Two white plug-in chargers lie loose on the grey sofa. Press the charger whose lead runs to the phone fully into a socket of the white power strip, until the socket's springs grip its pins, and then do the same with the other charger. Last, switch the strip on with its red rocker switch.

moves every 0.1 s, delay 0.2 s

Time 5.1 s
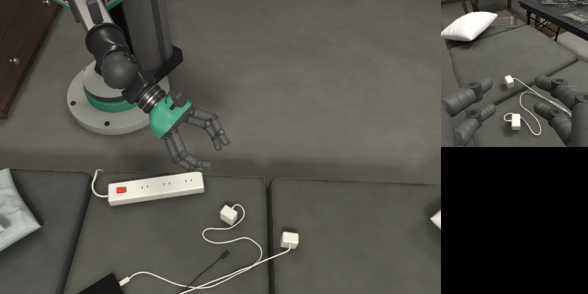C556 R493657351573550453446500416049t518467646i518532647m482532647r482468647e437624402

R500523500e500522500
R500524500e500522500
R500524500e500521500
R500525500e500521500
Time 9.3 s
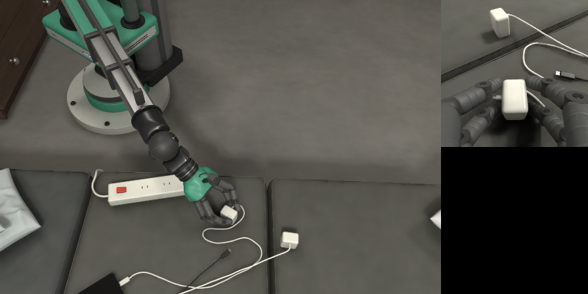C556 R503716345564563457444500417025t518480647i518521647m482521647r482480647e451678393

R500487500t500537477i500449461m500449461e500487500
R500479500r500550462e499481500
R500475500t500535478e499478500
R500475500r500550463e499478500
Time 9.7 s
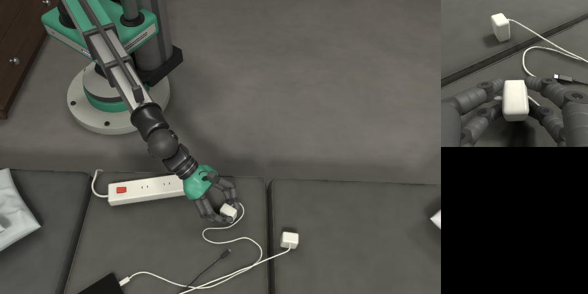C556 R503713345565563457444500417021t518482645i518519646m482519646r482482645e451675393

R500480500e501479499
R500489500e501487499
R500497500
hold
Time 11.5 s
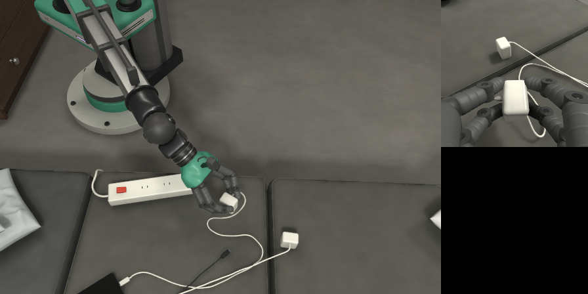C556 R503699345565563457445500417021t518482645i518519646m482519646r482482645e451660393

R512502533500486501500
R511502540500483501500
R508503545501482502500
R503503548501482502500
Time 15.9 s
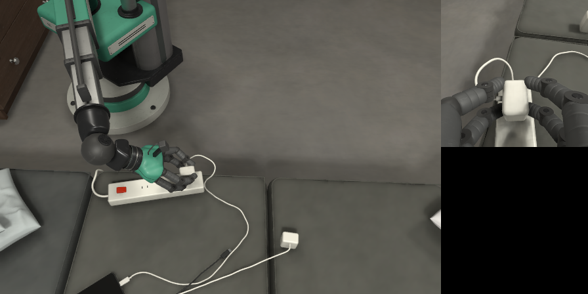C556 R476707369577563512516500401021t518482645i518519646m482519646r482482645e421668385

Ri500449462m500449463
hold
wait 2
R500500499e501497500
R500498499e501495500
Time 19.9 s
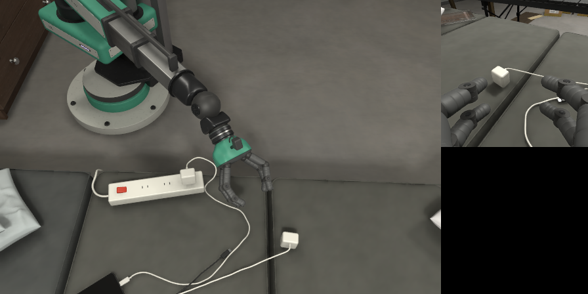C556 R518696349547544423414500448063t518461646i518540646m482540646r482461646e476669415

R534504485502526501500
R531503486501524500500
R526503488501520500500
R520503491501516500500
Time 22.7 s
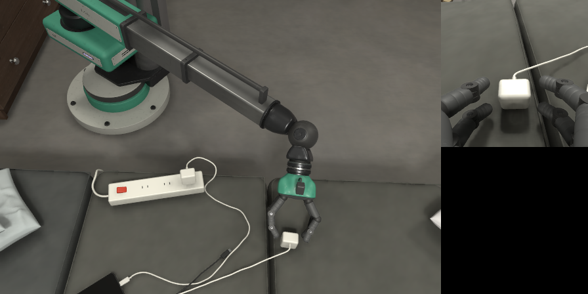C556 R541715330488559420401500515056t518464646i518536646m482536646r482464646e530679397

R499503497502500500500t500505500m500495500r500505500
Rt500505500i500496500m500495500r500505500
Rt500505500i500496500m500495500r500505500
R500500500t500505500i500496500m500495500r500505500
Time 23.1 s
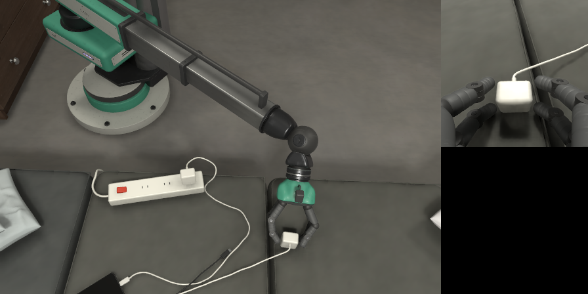C556 R541717328488563423401500515045t518470646i518532646m482531646r482469647e530679393

Rt500505500i500496500m500495500r500505500
Rt500499500i500496500m500500501r500501500
Rt500509497i500486497m500486496r500514496
Rt500525489i500465485m500464484r500535484
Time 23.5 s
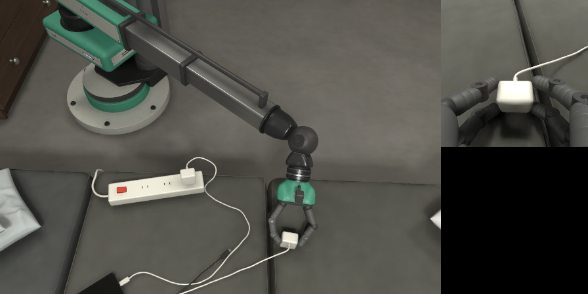C556 R541717328488563423401500515038t518475647i518528646m482527647r482474647e530679392

R500495500t500538479i500450469m500449467r500551467e500495500
R500486500t500540477i500448465m500447464r500553464e500486500
R500478500i500448466r500552466e500480501
R500475500t500538479r500551466e500478501
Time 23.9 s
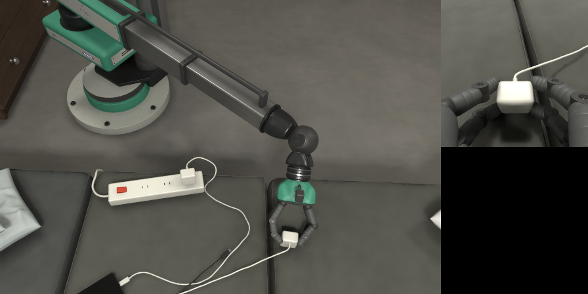C556 R541716328488563423401500515033t518477645i518526646m482525646r482476645e530678392

R500476500e500478501
R500481500e500480499
R500489500e500488499
hold
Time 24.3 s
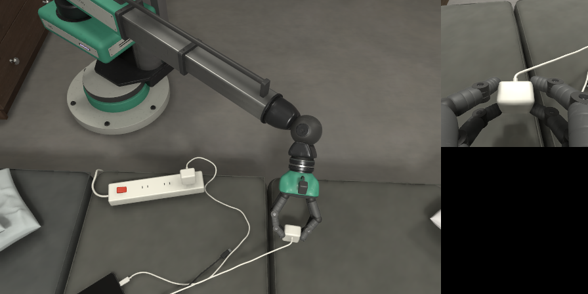C556 R541705328488562423401500515033t518477645i518526646m482525646r482477645e530668393

hold
hold
hold
R490498503499499500500
R479496506498498500500
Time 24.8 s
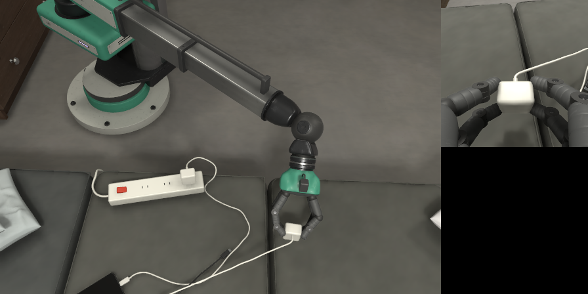C556 R541704328488563423401500515033t518477645i518526646m482525646r482477645e530665392

R467494508497497500500
R459493510496496500500
R452493512496496501500
R448493512496496501500
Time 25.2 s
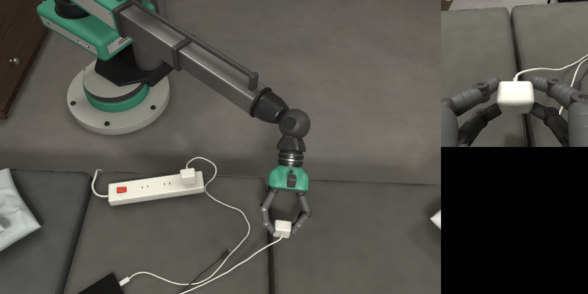C556 R533702330490560421401500512033t518477645i518526646m482525646r482477645e520665396

R447493513496496500500
R447493514496496500500
R448494515497495501500
R448495515497495500500
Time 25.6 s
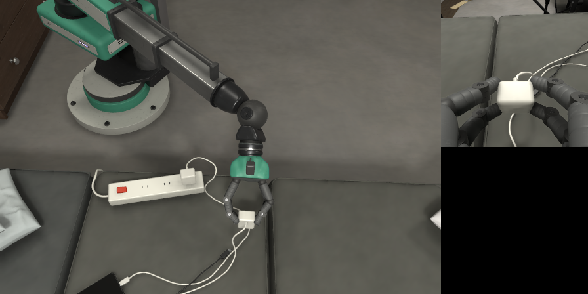C556 R511699335495555417400501506033t518477645i518526646m482525646r482477645e496665404

R449497516498495500500
R449499518499496500500
R449500520500496500500
R450502522501495500500
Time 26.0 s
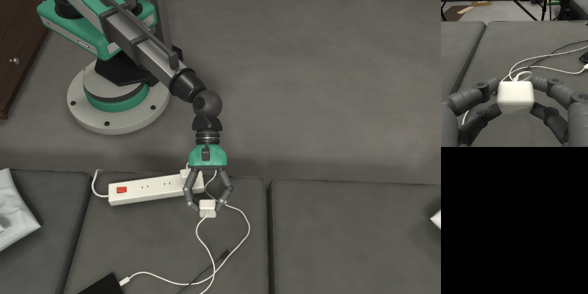C556 R488697341502551414400500498033t518477645i518526646m482525646r482477645e471665413

R452505523503495501500
R455507525504495501500
R460509526505496500500
R465510525506496500500
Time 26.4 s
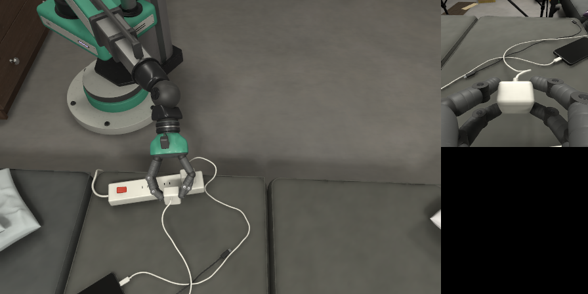C556 R466698351508553416400500491033t518477645i518526646m482525646r482477645e447665423

R473509521506497501500
R482508517505498501500
R489506511504499501500
R494504507t500537480i500447465r500551467
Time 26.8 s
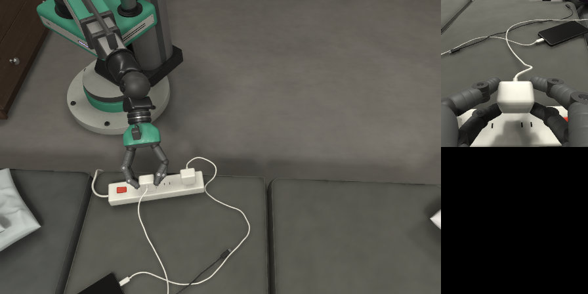C556 R450702361513559421401501485033t518477645i518526646m482525646r482477645e430665432

R497502503
R499501501501500500500
hold
hold
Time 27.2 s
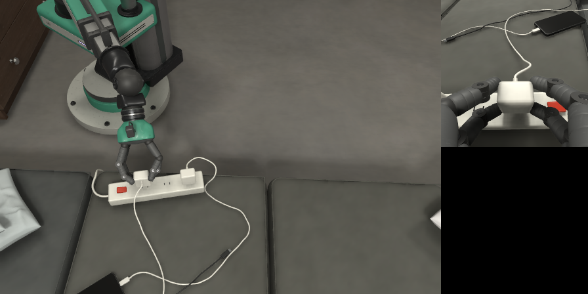C556 R447704365513562423401500484033t518477645i518526646m482525646r482477645e427665434

hold
R500504500e499505500
R500512500e499512500
R500517500e499517500
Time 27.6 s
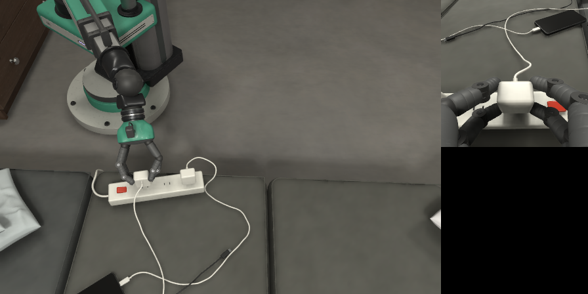C556 R447704365513563423401500484033t518477645i518526646m482525646r482477645e427665434

R500515500e499516500
R500508500e499509500
Rt500538478i500448466m500447465r500551465
R500504500501500500500
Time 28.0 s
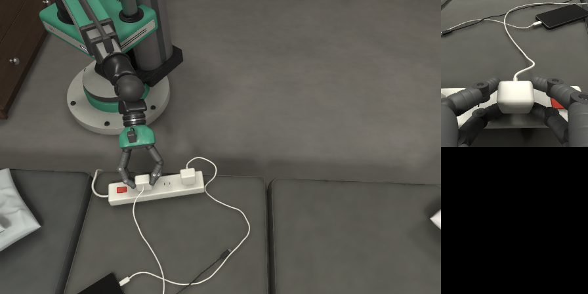C556 R447709365513562423401500483033t519477645i518526646m482525646r482477645e426671434

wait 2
R500503500
R500500500e500497499
R500497500e500494499
R500497500e499495499
hold
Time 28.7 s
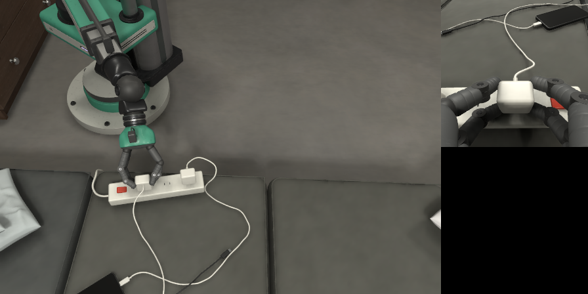C556 R447709365513562423401499483033t519477645i518526646m482525646r482477645e426671434

hold
Rt500535481i500451471m500451470r500548470
R500500500501500499500t500517494i500475491m500475491r500525491
R500501500t500499500i500500501m500500501r500500501
R500501500501500500500t500498500i500501500m500501500r500499500
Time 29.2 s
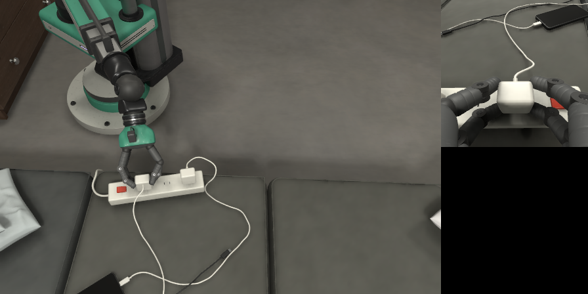C556 R447709365513563423401500483033t519477645i518526646m482525646r482477645e426670434

R500500501t500498500i500502500m500502500r500498500
R500499502t500497499i500503499m500503499r500497499
R499497503498500499500t500490500i500509500m500509500r500490500
R498495505497500499500t500490501i500510500m500509500r500489500
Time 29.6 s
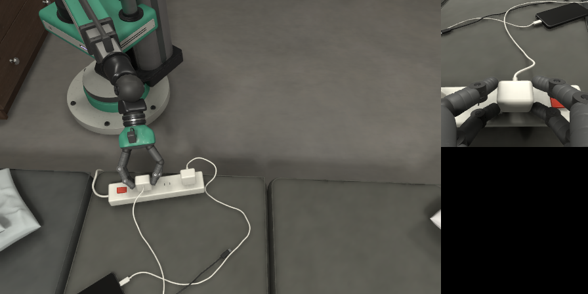C556 R447709365513563424401500483039t519474645i518529646m482528646r482473646e426670434

R494493509495500499500t500492501i500507500
R488488511493500499500i500503500
R480485511492500499500
R473484509491500499500
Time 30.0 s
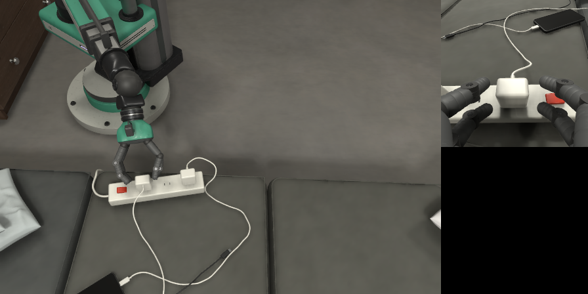C556 R445706368514559420401501483058t519463646i518538646m482537646r482463646e425670437

R469487503492500499500
R470491497495500499500
R473496491
R476501486501500500500
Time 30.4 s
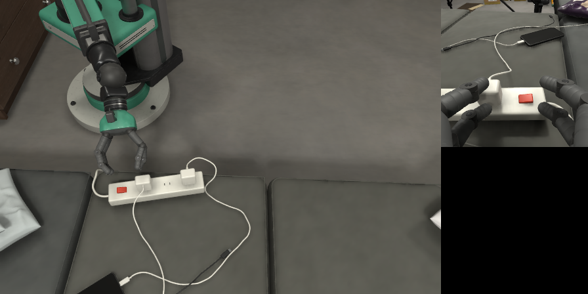C556 R433700370515549414401500483059t519463646i518538646m482537646r482462646e414670445

R480506481503500501500
R484509480505500501500
R489509482505500501500
R493507487504500501500
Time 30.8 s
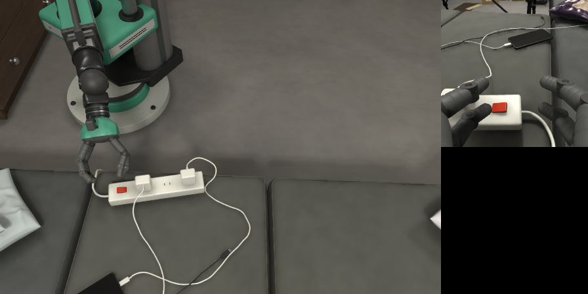C556 R423701363515551415402501483059t519463646i518538646m482537646r482462646e405670440

R497504493
R499501498501501500500
hold
hold
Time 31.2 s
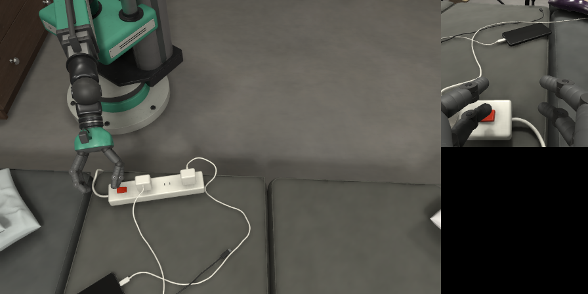C556 R420704358515555418402501483059t519463646i518538646m482537646r482462646e403670433

R500504500503500501500
R500508499505499502500
R501509498505499501500
R500507499505500501500
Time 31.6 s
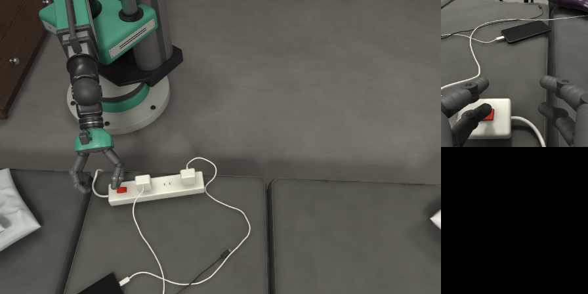C556 R420705358514556418401500483059t519463646i518538646m482537646r482462646e404670432

R500506500504500501500
R500504499503500500500
R500503499
Rr500499501
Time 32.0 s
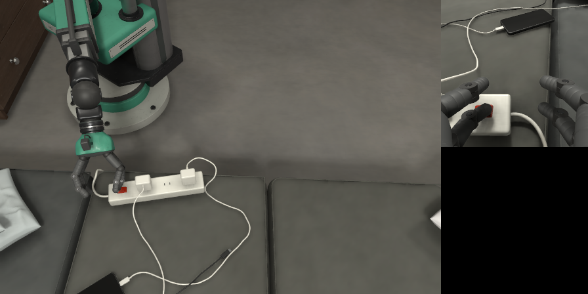C556 R420708358514562423402500482059t519463646i518538646m482537646r482463646e404670429

R500501500r500498501
hold
R500500500
R500497500497500501500r500497501
R500493501495500501500t500495500i500504500m500504500r500492501
R500488502493500500500t500491500i500509500m500509500r500490500
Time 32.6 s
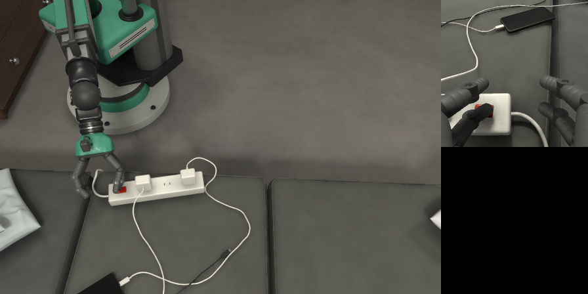C556 R420708358514563424402501483059t519463646i518538646m482537646r482464646e404670429

R500485502491500499500r500493500
R499482504489500498500
R499480507488500498500
R499481509489500498500
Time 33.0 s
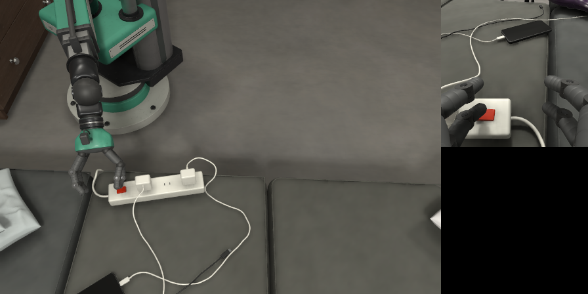C556 R420704358514555418402499483074t519455646i518545646m482544646r482454647e404670433

R499484509492500499500
R499489507495500499500
R499494505496500499500
R499497502
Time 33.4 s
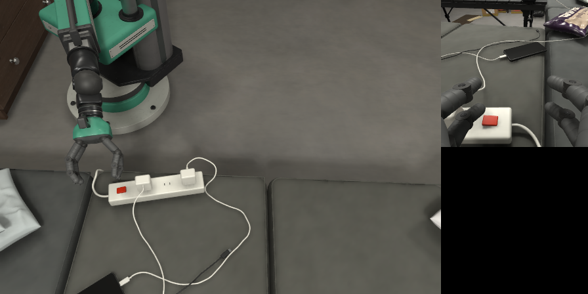C556 R420696361515543411402499483077t519454646i518547646m482546646r482454647e402670440

hold
hold
hold
hold
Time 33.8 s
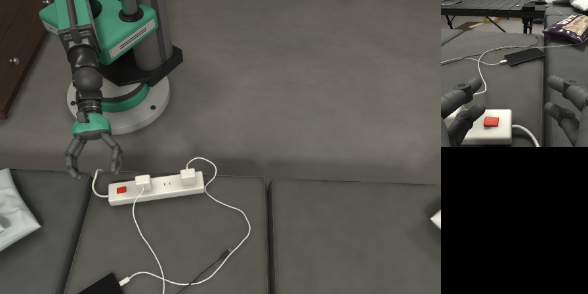C556 R419694363516538409402500483077t519454646i518547646m482546646r482454647e402670443

hold
hold
hold
hold
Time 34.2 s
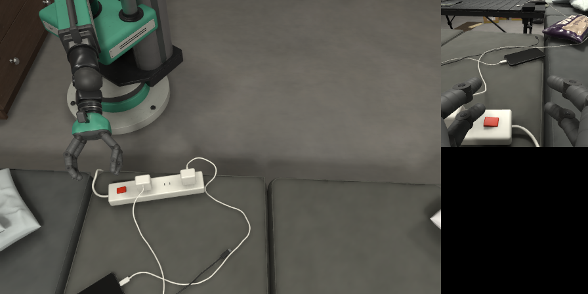C556 R419694363516538409402500483077t519454646i518547646m482546646r482454647e402670443

hold
hold
hold
hold
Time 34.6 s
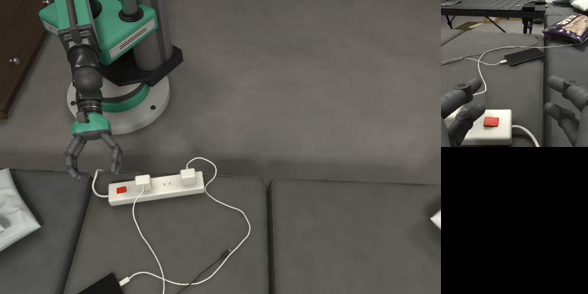C556 R419694363516538409401500483077t519454646i518547646m482546646r482454647e402670443

done
